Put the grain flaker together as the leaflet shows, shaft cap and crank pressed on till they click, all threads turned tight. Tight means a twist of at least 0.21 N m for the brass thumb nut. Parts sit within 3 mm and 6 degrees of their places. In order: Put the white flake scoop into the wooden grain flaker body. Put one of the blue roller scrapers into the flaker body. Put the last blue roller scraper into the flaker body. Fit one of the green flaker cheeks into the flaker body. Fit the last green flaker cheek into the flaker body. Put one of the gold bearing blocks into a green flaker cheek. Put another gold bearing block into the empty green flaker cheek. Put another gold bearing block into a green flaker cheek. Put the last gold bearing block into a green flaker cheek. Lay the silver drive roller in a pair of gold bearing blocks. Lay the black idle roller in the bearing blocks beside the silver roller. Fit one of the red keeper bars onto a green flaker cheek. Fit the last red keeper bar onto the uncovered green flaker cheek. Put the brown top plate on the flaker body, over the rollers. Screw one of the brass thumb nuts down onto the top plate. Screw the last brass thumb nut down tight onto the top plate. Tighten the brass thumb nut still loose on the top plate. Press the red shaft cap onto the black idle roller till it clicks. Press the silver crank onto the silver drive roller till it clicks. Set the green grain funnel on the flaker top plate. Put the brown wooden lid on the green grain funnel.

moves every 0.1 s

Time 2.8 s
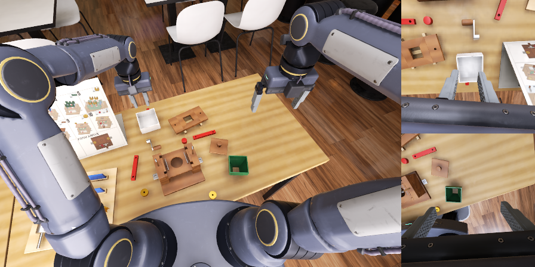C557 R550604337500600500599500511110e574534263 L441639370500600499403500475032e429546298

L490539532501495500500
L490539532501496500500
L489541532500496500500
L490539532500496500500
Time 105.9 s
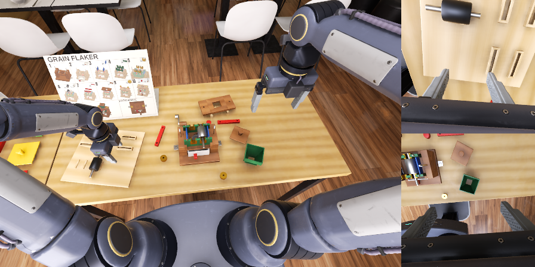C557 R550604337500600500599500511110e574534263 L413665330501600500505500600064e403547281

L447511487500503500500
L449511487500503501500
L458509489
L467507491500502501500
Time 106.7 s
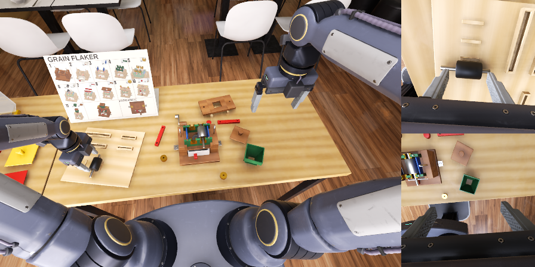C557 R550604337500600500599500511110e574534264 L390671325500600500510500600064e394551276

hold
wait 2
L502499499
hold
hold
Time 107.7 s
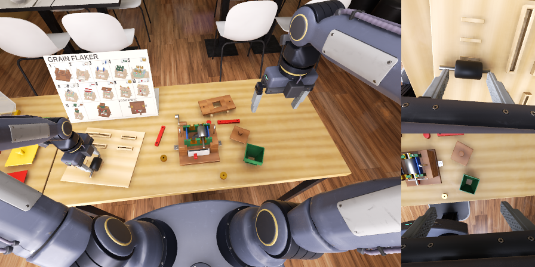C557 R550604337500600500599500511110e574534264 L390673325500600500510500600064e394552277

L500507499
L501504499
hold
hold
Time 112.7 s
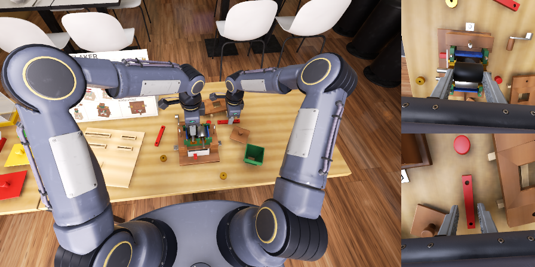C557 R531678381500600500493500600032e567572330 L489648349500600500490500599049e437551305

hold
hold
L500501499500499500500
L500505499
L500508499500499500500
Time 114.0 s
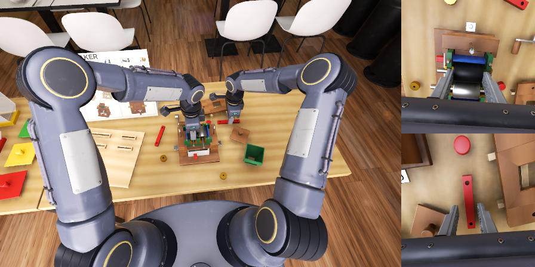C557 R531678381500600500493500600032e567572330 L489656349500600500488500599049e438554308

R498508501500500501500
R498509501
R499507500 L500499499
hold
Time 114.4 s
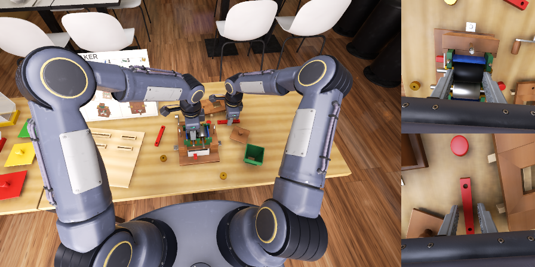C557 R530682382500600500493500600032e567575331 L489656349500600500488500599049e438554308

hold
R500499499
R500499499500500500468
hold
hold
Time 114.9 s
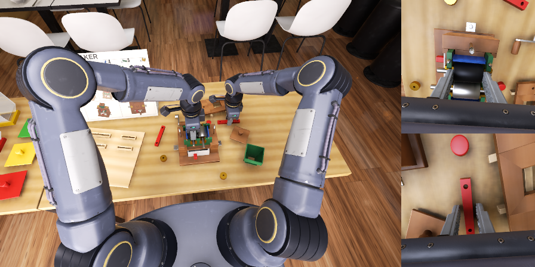C557 R531682382500600500493500600019e567575332 L489656349500600500488500599049e439554308

hold
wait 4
L500500499500500500511
hold
hold
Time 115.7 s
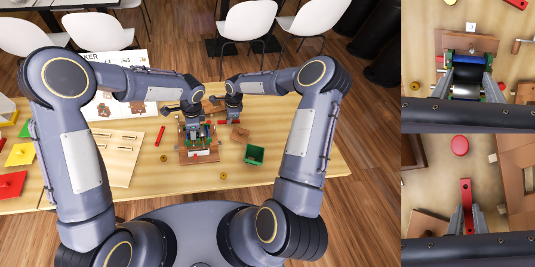C557 R531682382500600500493500600015e567575332 L489656349500600500488500599049e439554308

hold
hold
hold
R499493499 L499497499
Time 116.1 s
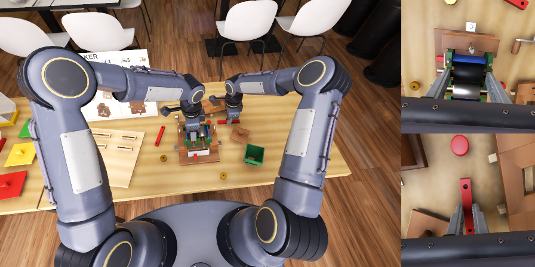C557 R531682382500600500493500600015e567575332 L490656349500600500488500599060e439554308

R497481499e502493495 L499493499
R492471498e501488493 L493486497
R486468497 L483480493
R475469496 L469478489
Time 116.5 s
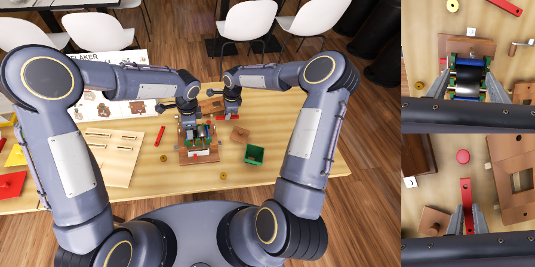C557 R526671381499600500493500600015e566570329 L485650348500600500488500599060e435551305

R464471495500499500500 L457479485500499500500
R457472491 L451481482
R456473486500498500500 L450482481
R459474479 L449481481
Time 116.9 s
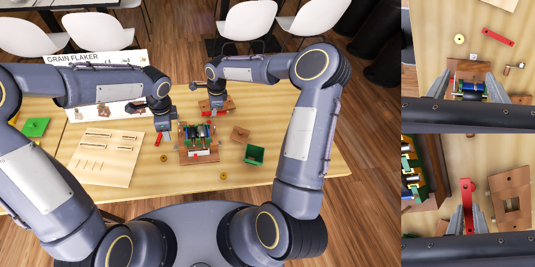C557 R511661378499600500492500600015e559564327 L467643342500600500487500599060e423543291

R463474472500498500500 L449481482500499500500
R468474467 L450482482
R471475463499499500500 L449482481499499500500
R477483467499499500500 L449481481
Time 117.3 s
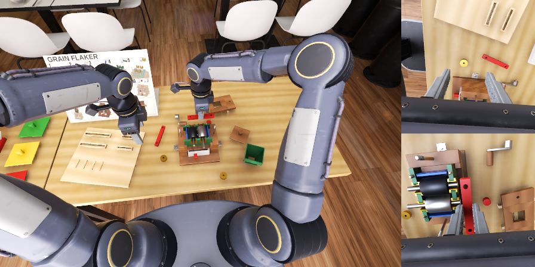C557 R496649364500600499489501599015e553557322 L443634334501600500486500599060e414538273

R485497476 L450482482
R492504486 L450481482500499501500
R497504494 L450481482
L451482482
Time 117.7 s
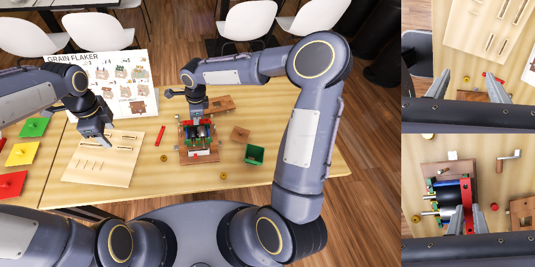C557 R493650359500600499489501599015e551555321 L425628327501600500485500599060e413535257

L449482482500499500500
L450482482
L451481482
L451481482
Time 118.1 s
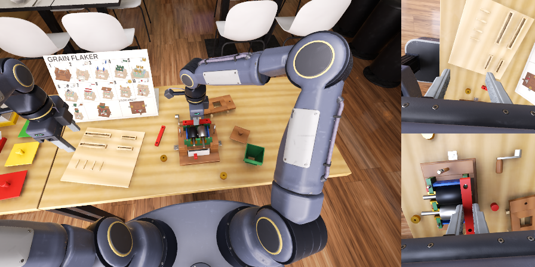C557 R493650359500600499489501599015e551555321 L404620320501600500484500599060e415534247

L451482482500499501500
L456484484
L466487487
L478491491
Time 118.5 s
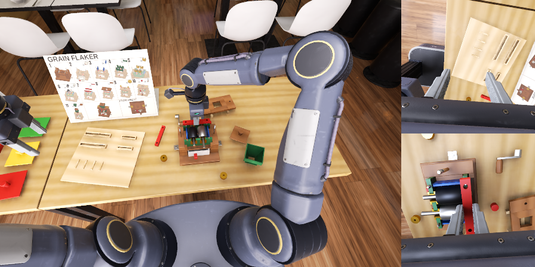C557 R493650359500600499489501599015e551555321 L385614314501600500484500599060e417533245

L491496495
hold
hold
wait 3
L502499500
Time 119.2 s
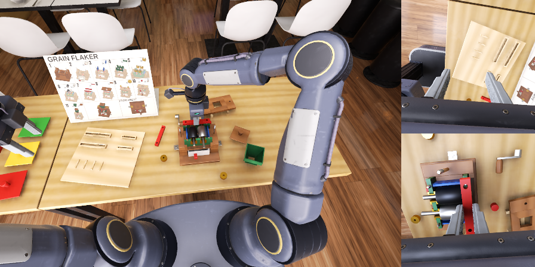C557 R493650359500600499489501599015e551555321 L383613313500600500484500599060e417533245

hold
hold
hold
R502502499
R502505499
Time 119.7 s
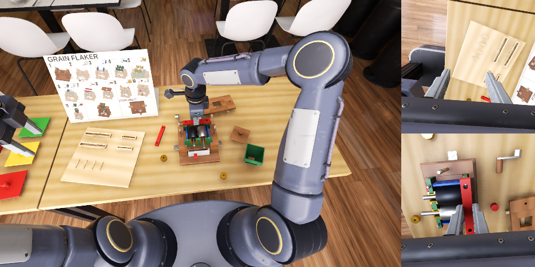C557 R493650359500600499489501599015e551555321 L383613313500600500484500599060e417533245

R502507499
R501507499501500501500
R501506499
R501505499
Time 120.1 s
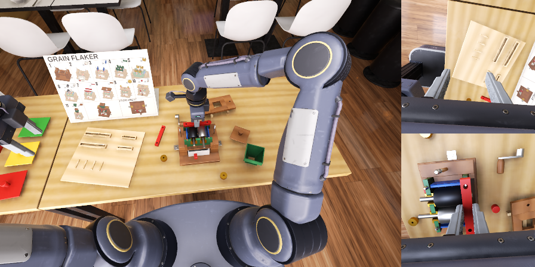C557 R493653359499600500489500599015e551556322 L383613313500600500484500599060e417533245

R501503499
hold
hold
R501501499500500500511 L511509506500495500472
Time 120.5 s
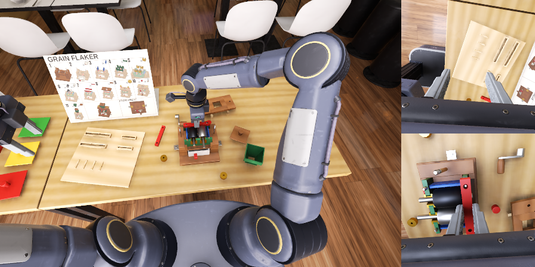C557 R493654359499600500489500599015e551556322 L383613313500600500484500599060e417533245

R501500499 L522519514500489500500
R501498500 L531528521500485500500
R502493500500500500540 L534531523500483500500
R504482505500499500540 L536532524500483500500
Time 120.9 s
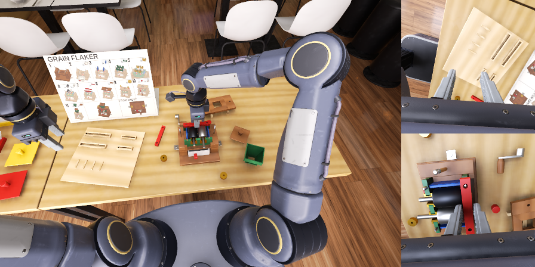C557 R493653359499600500489500599026e551556322 L394624321500600500465500594035e414535251

R507476511500498500540 L536532524500482500500
R514484525500497500540e509506505 L537533525500482500500
R521498538500496500540e509516513 L536533525500482500500
R526507546500496500540e507522518 L536533525501482500500
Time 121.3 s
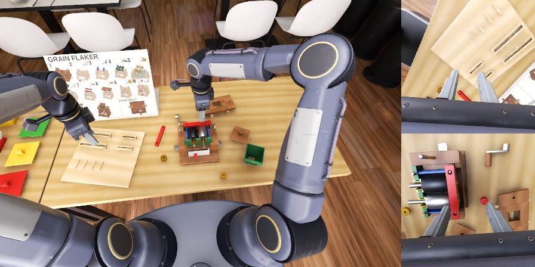C557 R498647369499600500485500599069e554558323 L409638331500600499442501582032e410538265

R527510548500495500540 L536533525501481500500
R527510548501495500527 L536533524500481500500
R527511549501495499500 L536533525500481500500
R526515547501495499500 L536533525501482500500
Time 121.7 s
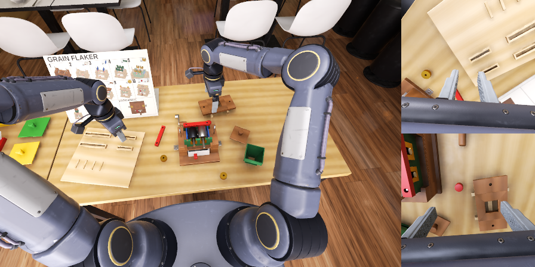C557 R509652389500600500478500598110e555568331 L424652342500600499423501563032e411544283

R524522543501495500500 L535533524501482500500e513520543
R518533532 L535532524500482500500
R513542522501498500500 L535532524500482500500
R506541511 L535532524501483500500
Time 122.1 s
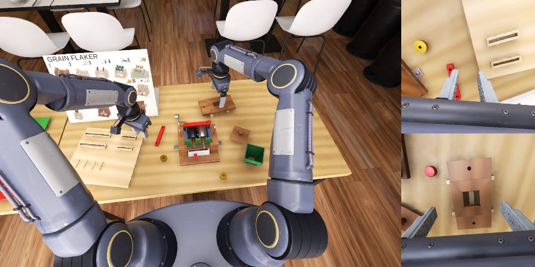C557 R517665404500600500473500596110e554583338 L438666352500600499409500541032e419552301

R502533504 L533531523501483500500
R500517499 L527525519501486500500
R500505499 L520518514501489500500
L511510507
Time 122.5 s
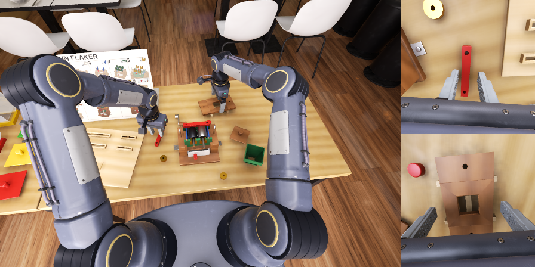C557 R518674405500600500473500596110e553588340 L450677361500600500402500521032e429560312

hold
L500499499500500499500
hold
hold
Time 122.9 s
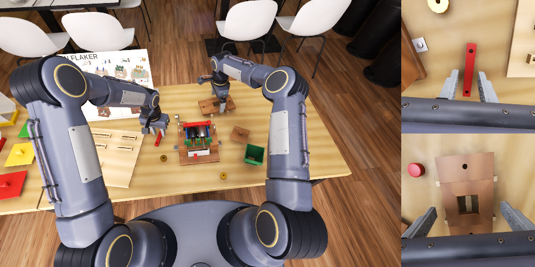C557 R518674405500600500473500596110e553588340 L451678361500600500402501520032e429561313

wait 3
L499499499
R499499499
hold
hold
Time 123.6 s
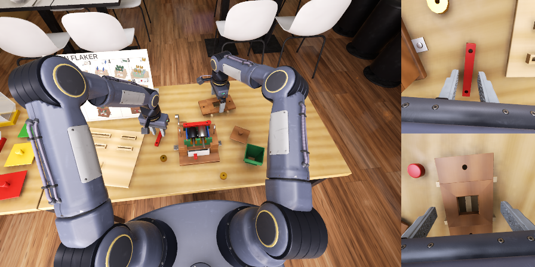C557 R518674405500600500473500596110e553588340 L451678361501600500402501520032e429561313

hold
L500504500
L500509501500500501500
L500510500
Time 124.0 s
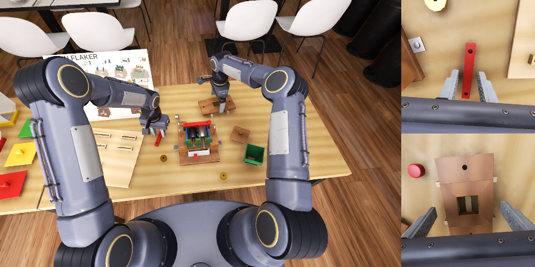C557 R518674405500600500473500596110e553588340 L451681362500600499402500520032e429563314

L501507500
L500503499
hold
hold
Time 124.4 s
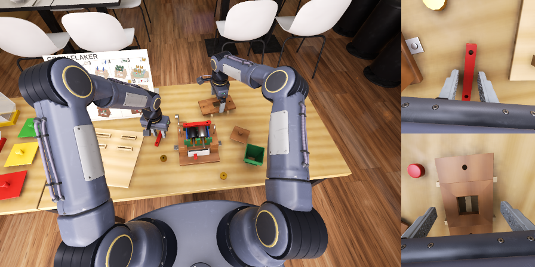C557 R518674405500600500473500596110e553588340 L451682362500600499402500520032e430564315

L500500499501500500468
hold
hold
hold
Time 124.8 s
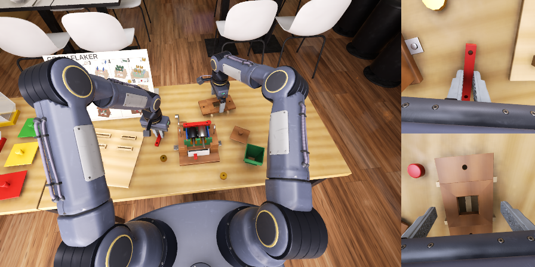C557 R518674405500600500473500596110e553588340 L451682362500600500402500520015e430564315

hold
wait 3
L500482500
L500465500
L500452499
